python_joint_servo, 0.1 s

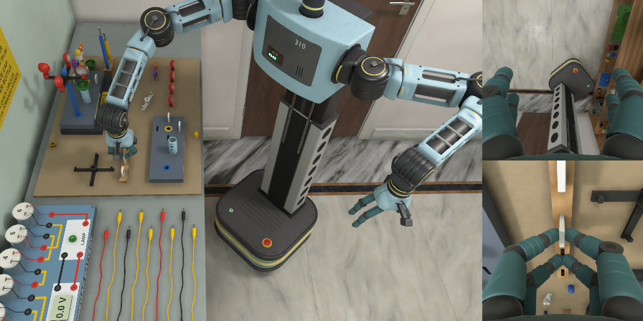R joints 79 31 -109 57 -89 76 -110, 542 -285 57, -14 -16 -98, 75 -66 0, 1, tips 19 -9 130, 19 8 131, -19 6 130, -19 -6 130. L joints 75 124 -80 131 -85 83 -33, 252 470 239, 0 0 -100, 77 -64 0, 112, tips 19 66 131, 19 -66 131, -19 -66 131, -19 66 131. Torso joints 820. Base. Camera 941 525 1139, -48 -38 -79, -70 71 8
right.servo_j([1.383, 0.532, -1.904, 1.002, -1.553, 1.319, -1.916])
right.gripper.move(0.001)
right.move_thumb(0.019, -0.009, 0.130)
right.move_index(0.019, 0.008, 0.131)
right.move_middle(-0.019, 0.006, 0.130)
right.move_ring(-0.019, -0.006, 0.130)
left.servo_j([1.313, 2.162, -1.399, 2.279, -1.486, 1.444, -0.576])
left.gripper.move(0.112)
left.move_thumb(0.019, 0.066, 0.131)
left.move_index(0.019, -0.066, 0.131)
left.move_middle(-0.019, -0.066, 0.131)
left.move_ring(-0.019, 0.066, 0.131)
torso.move(0.820)
base.move(0.000, 0.000, 0.000)

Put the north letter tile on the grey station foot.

right.servo_j([1.393, 0.543, -1.904, 1.020, -1.553, 1.326, -1.910])
right.gripper.move(0.000)
right.move_thumb(0.019, 0.005, 0.124)
right.move_index(0.019, -0.014, 0.119)
right.move_middle(-0.019, -0.013, 0.119)
right.move_ring(-0.019, 0.013, 0.119)
